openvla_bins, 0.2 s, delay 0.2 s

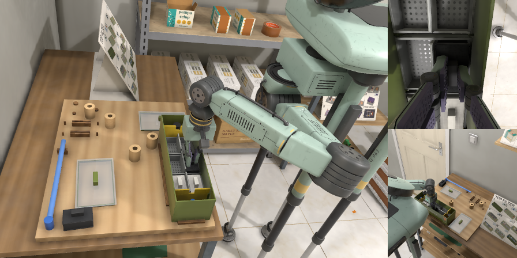R -6 88 981, -16 76 63, 97 1 24, 11. Base. Camera 779, 16 -76 -63

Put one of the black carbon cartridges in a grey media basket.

128 128 128 128 128 128 0 128 128 128
